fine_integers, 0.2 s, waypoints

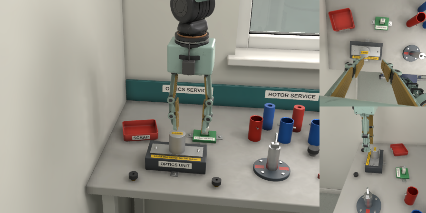R 628 -537 167, -1 1 -100, -100 7 1, 68. Base. Camera 572 499 745, 12 -88 -46, -99 -14 0
62811,-53657,16745,21429,-22912,-217,6834,0,0,0

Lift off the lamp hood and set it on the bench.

65954,-55950,14945,22182,-22310,55,6834,-23,-14,3
